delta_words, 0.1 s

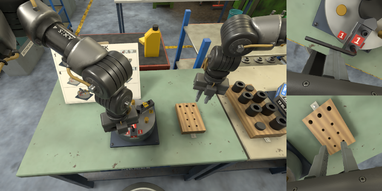R 248 476 356, 0 100 0, 96 0 -28, 26. L -74 495 222, 0 100 0, 95 0 31, 0. Base. Camera 647, 0 78 62, 100 0 0

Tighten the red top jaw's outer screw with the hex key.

R right 0 L right 11 down 1 away 51 ccw 2 open 1 B500500500
